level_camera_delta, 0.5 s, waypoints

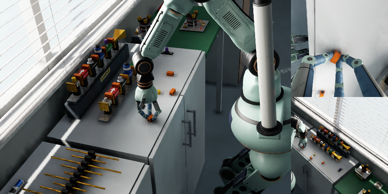R -71 982 1242, 1 100 0, -77 1 64, 10, tips 0 -26 146, 6 2 148, -6 2 147. Base. Camera 1002, -5 58 81, 100 9 0

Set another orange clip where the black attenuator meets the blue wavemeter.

R485403531500535500499t500507498i485493491m513494492 B500500500
